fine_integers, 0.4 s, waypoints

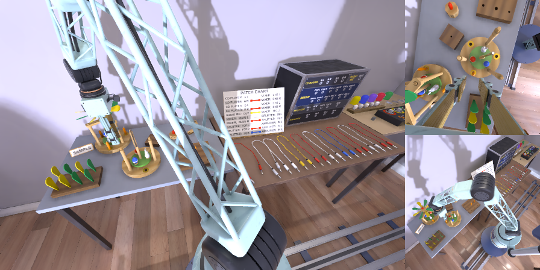R 761 -57 197, 0 -1 -100, -84 55 0, 41. Base. Camera 33 143 722, 48 -60 -64, -78 -62 0
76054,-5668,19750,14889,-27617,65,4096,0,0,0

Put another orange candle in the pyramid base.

72948,-9340,29373,16041,-26251,377,3822,-13,-7,-3
